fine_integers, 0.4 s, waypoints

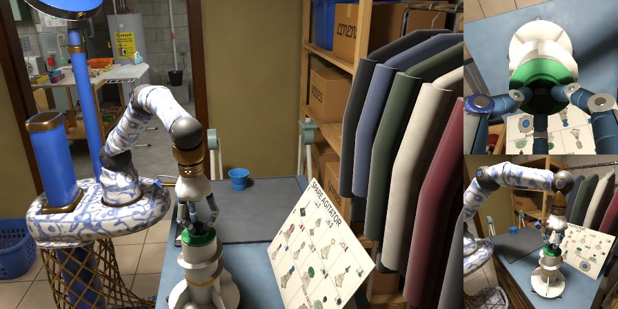R 379 -454 266, 3 0 -100, 68 74 2, 26, tips 0 -20 146, 20 10 146, -18 10 146. Base. Camera 457 -1264 803, 2 92 -39, 100 -4 -4
37902,-45391,26556,11301,29072,200,2593,0,-1973,14607,2027,1032,14601,-1779,1003,14601,0,0,0

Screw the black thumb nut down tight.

37902,-45391,26556,23051,21164,316,1093,0,-792,14024,323,229,13775,-412,239,13909,-8,-4,0
